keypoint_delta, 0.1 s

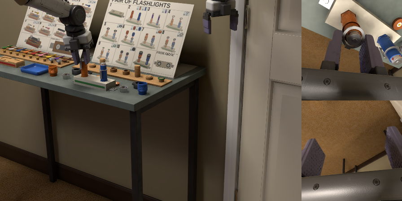R 249 402 1775, 3 100 1, 94 -3 35, 94. L -261 514 1769, 13 99 8, 97 -12 -20, 29. Base. Camera 609, 0 36 93, 100 1 0

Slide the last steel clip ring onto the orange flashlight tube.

R500500500 L498504491475501519530494508 B500500500
